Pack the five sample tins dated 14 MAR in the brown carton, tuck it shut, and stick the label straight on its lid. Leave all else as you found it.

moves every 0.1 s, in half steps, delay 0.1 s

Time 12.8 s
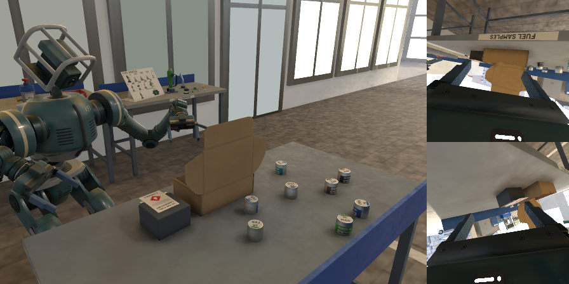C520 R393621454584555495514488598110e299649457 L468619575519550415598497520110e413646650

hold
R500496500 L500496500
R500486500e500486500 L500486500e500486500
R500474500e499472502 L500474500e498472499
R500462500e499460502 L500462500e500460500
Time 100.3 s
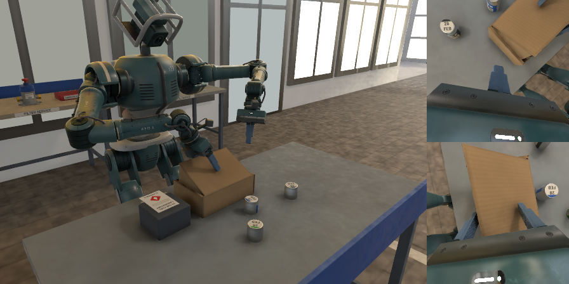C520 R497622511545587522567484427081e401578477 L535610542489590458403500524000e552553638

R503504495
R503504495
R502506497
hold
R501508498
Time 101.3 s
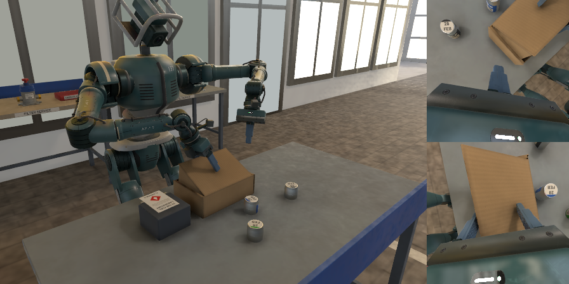C520 R497622511544587522567484427079e401578477 L535610542489590458403500524000e552553638

hold
hold
R498510503507500507512
R493510507511500513522
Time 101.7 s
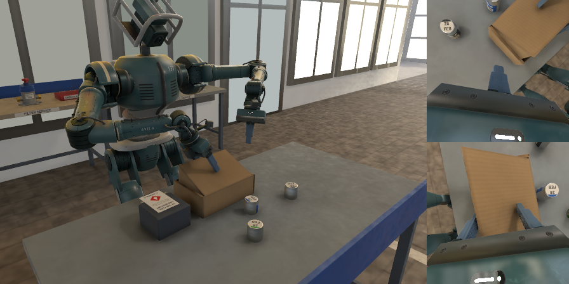C520 R497623511544587522567484427078e401578478 L535610542489590458403500524000e552553638

R491510509514500515500e512496501
R491508509515500513510
R493512507515500513500
R493518507514500515500
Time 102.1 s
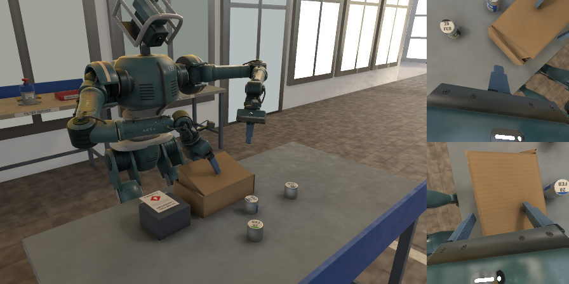C520 R496623513538588529568495426104e402578478 L535610542489590458403500524000e552553638

R495520507511500513500
R497518505510500510500
R498518503507500507500
R499516502505500506500
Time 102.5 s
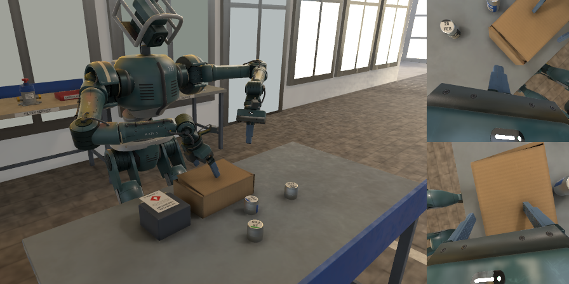C520 R495626514532588535568505426104e404579478 L535610542489590458403500524000e552553638

R499514502
R498506499
R494478488499498494500
R487450476497498483460
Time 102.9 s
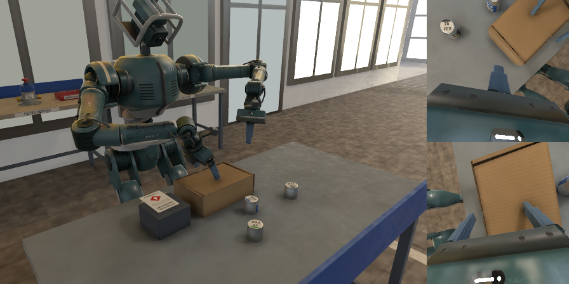C520 R495627514531588537567507427104e404580479 L535610542489590458403500524000e552553638

R479440461495500472460
R471448450495502465460
R468462445495502462460
R463472445493502461462
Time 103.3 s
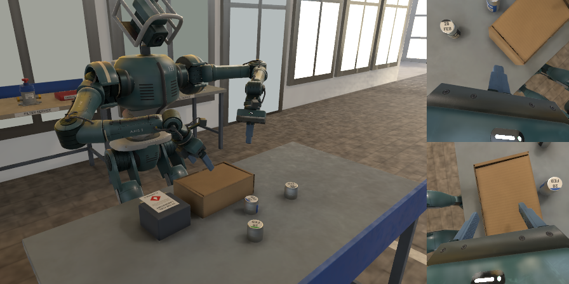C520 R491617506546582534567492427083e391578476 L535610542489590458403500524000e552553639

R461482451493502461500e399496512
R460488457492504463500
R459496461491506461500
R459502468488506462500
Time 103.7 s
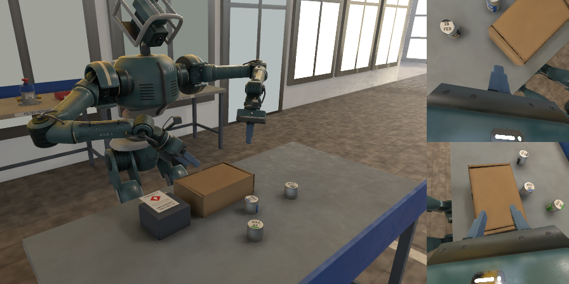C520 R483612495568567528560470426047e370577479 L535610542489590458403500524000e552553639

R457510474487506464500
R455514480485508465500
R453514484485506470500
R450514487484504471500
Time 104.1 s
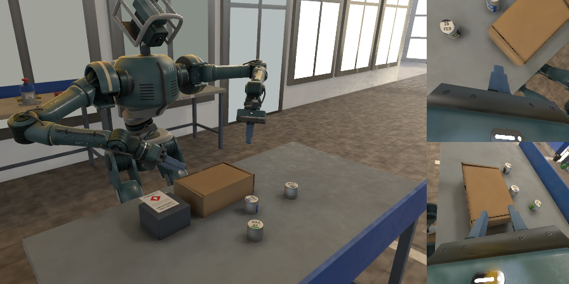C520 R473613489585549519545448427045e352577486 L535610542489590458403500524000e552553639

R450514484482504477500
R451512483482502485500
R449508481482498487500
R449506481483496490500
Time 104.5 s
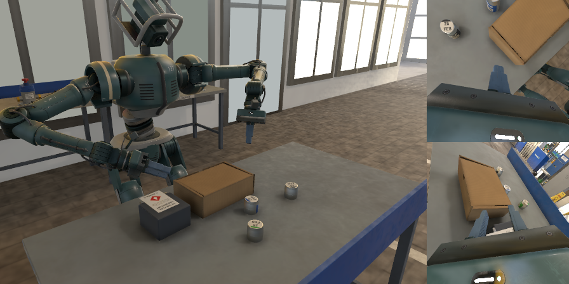C520 R462616486593536510533433433045e340575493 L535610542489590458403500524000e552553638

R451504480483496493500
R452498474482494497500e477472515
R452496471483492500500e481462509
R455496470483492500500
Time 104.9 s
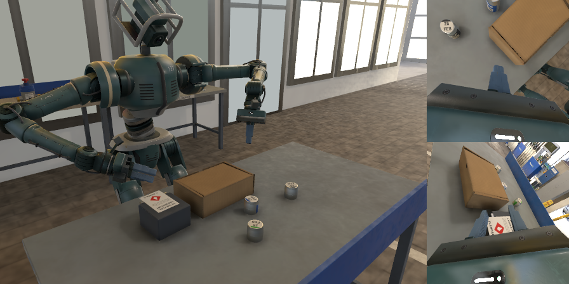C520 R452617481594533508532424443045e333572499 L535610542489590458403500524000e552553638

R466500471481490499500
R482502470478490499500e498514506
R495504477484492498500
hold
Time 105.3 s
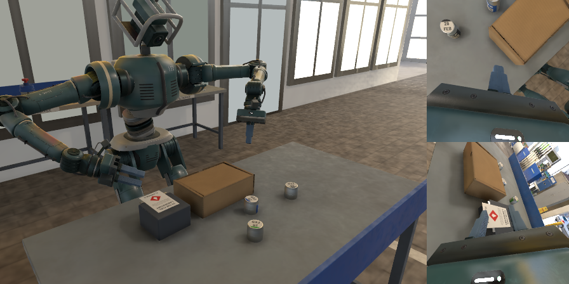C520 R444617474593534510535417457045e331568500 L535610542489590458403500524000e552553638

hold
R500504500
R498520499500498500500
R500538497e505552513
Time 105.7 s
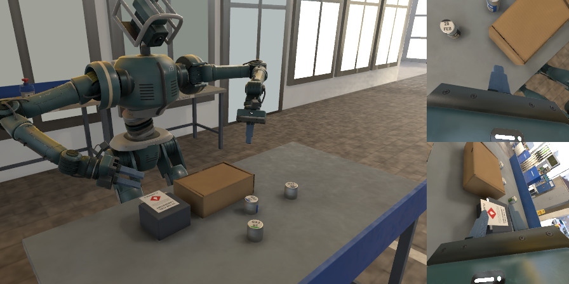C520 R444617473593534511535416460045e331571500 L535610542489590458403500524000e552553638

R508544499500498500500e510562514
R518540503e517560510
R527526504e520552507
R529516504e519542504
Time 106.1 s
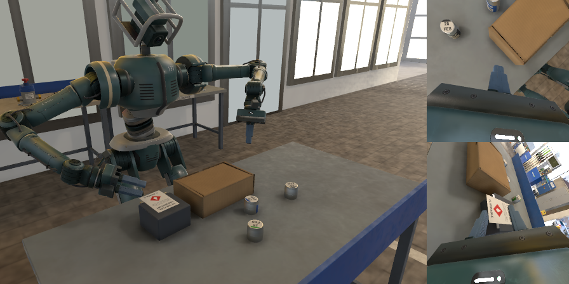C520 R446625473593534512536415461045e334582503 L535610542489590458403500524000e552553638

R520508502e513522499
Re506508499
hold
R499500502500500500460
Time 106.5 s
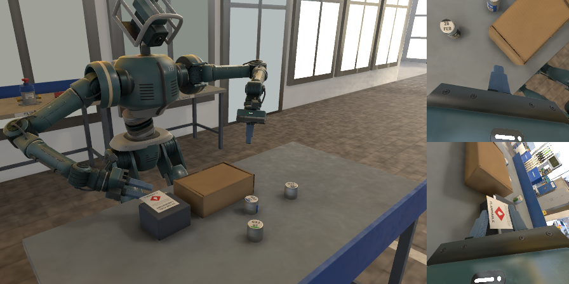C520 R450627473593534512536415461045e336588503 L535610542489590458403500524000e552553638

R500500500500500500460
R500498500500500500460
hold
R500500500
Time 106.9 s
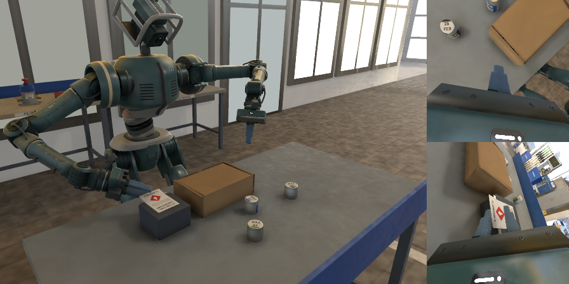C520 R450627473593534512536415461022e336588503 L535610542489590458403500524000e552553638

hold
hold
hold
R500498500
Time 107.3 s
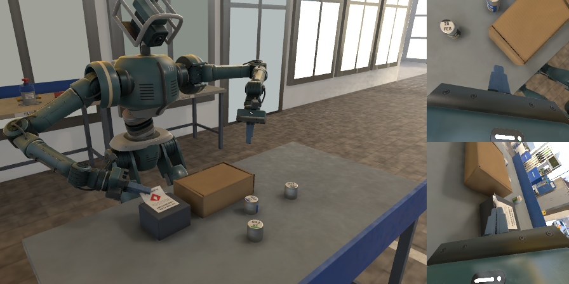C520 R450627473593534512535415461000e336588503 L535610542489590458403500524000e552553638

R501476498e498494499
R505448493e495482494
R505426493499500502500e492460484
R505414496e489442480 Le500494500
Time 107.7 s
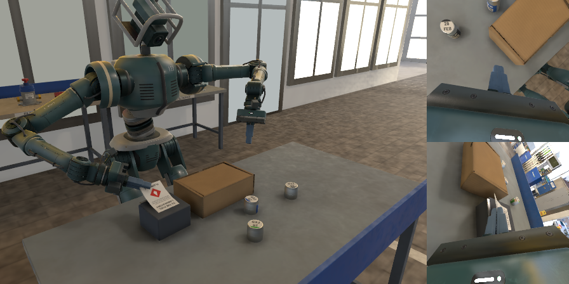C520 R451620473593534512536415461000e336586503 L535610542489590458403500524000e552553638

R516410512e493438478
R532414528e502448477
R557448548e520490475
R578484560
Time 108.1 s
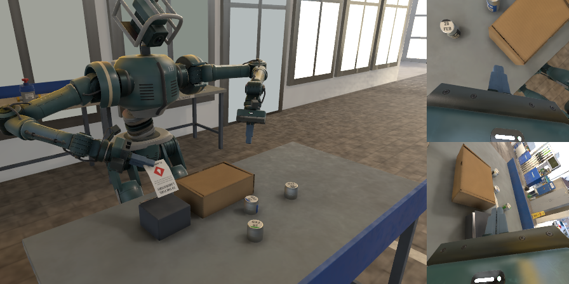C520 R456602476593535512536415461000e335574498 L535610542489590458403500524000e552552638

R590504566
R590510566500502500500 L499500494
R591512569 L490500473500498500500
R591512569 L479502446500494500500
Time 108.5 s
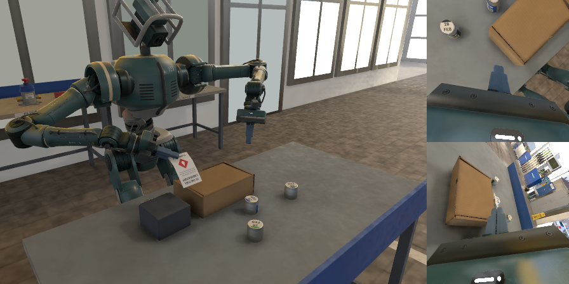C520 R474602491593534512536415461000e346583492 L535610541489590458403500524000e552552638

R592514567 L472504422500492500500
R585516563 L467502408500492500500e498488396
R566528552 L465502404501490498500
R541546536 L462502405501490498500
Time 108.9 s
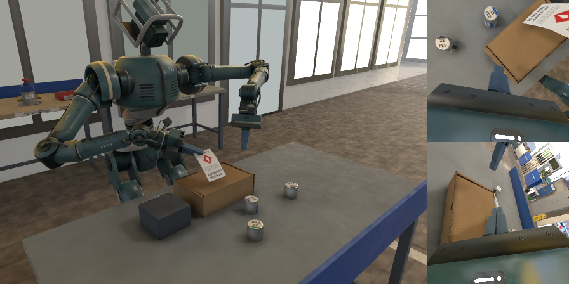C520 R493605505593534512536415461000e366601491 L529610524492590458402500519000e552551621

R511558523 L459510410500492500500
R492560519 L454520413500494500500
R483558517 L447534423500496500500e467512408
R484550516e479514527 L442544437e466516420
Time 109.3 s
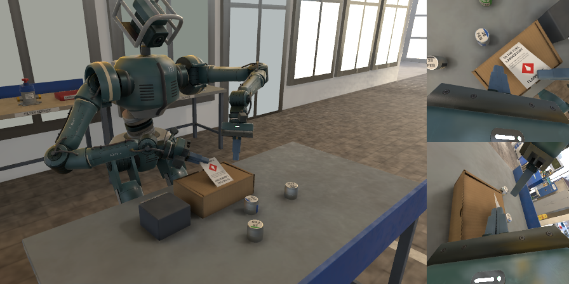C520 R495617510593534512536415461000e370609496 L519614505494591458401499513000e548551599

R490530510 L446546452
L458540466
L478520479
R500500500
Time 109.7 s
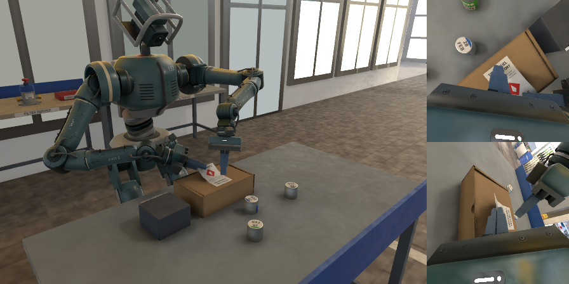C520 R493622512593534512536415461000e367611500 L509622495494591458401500513000e541555585

L500500500
hold
hold
hold
L499500502
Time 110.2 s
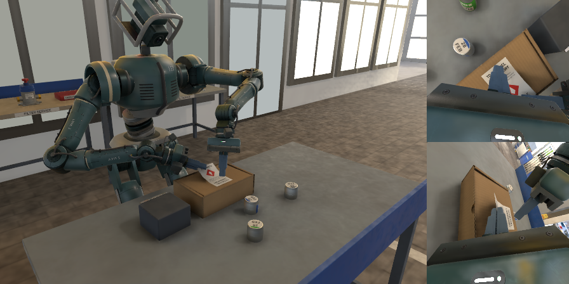C520 R493622512593534512536415461000e367611500 L509623495494591458401500513000e541556584

L499498502
hold
hold
hold
L498514499500498500500
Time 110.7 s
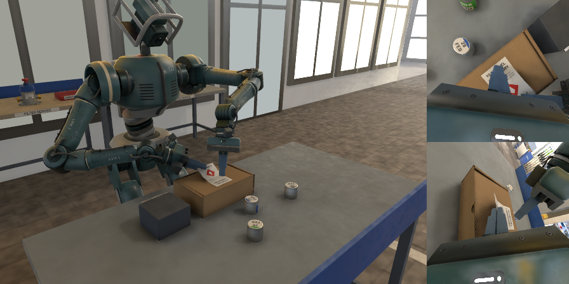C520 R493622512593534512536415461000e367611500 L509622495494591458401500513000e541556585

L496526499500496500500
L496530499
L498524499
L500518500
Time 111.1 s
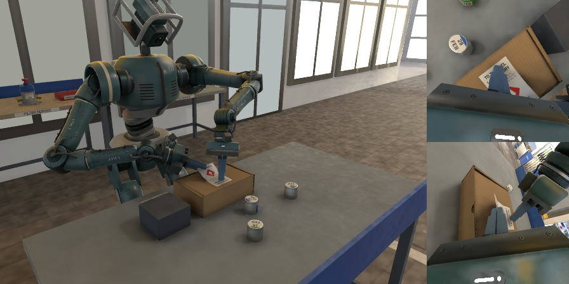C520 R493622512593534512536415461000e367611500 L508627495495591458401500511000e540558584

L499514502
L500514500
hold
hold
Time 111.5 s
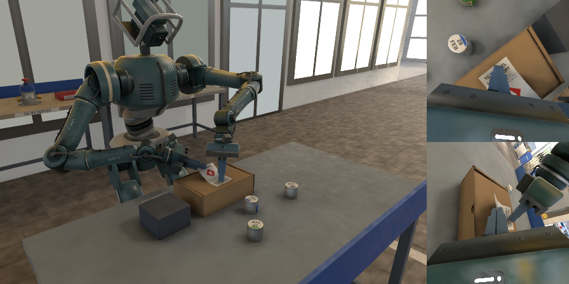C520 R493622512593534512536415461000e367611500 L508628495495590457401500511000e540559584

R500500500499500502514
hold
hold
hold
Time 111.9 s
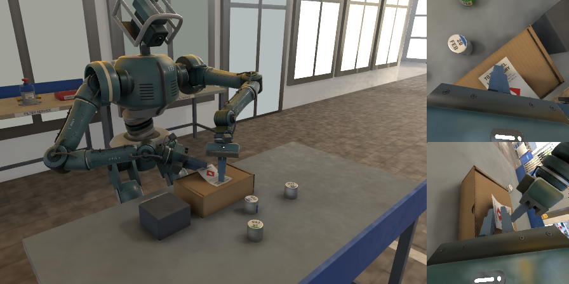C520 R493622512593534512536415461014e367611500 L508628495495590457401500511000e540559584

R494500505
R481500521
R464494513500504500500
R449488486497510500500
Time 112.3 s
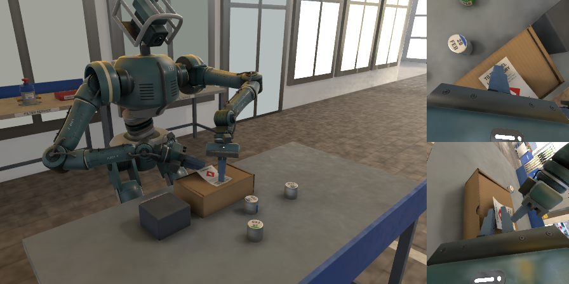C520 R490622515593534512536415461014e366611501 L508628495495590457401500511000e540559584

R439484454496518502500 L498506503
R435480432497526505500 L495492507
R437476423498524513500e443458497 L482486519e504482505
R437474423502514521500e453424466 L466488535
